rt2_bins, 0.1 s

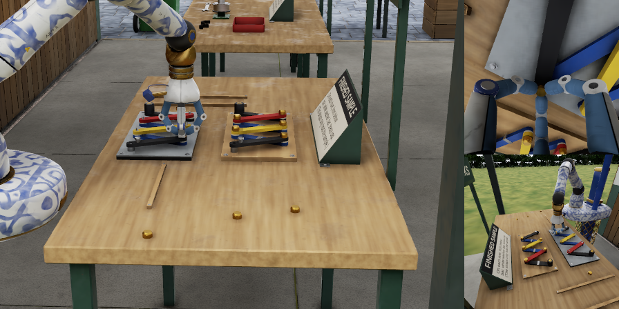R 441 384 895, 0 0 -100, -6 100 0, 13, tips 0 -15 132, 12 7 132, -12 7 132. Base. Camera 637 -1426 1491, -4 94 -34, 100 4 0

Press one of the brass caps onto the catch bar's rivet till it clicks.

0 128 128 128 128 128 128 227 128 127 128 129 129 128 128 128 128 128 128 128
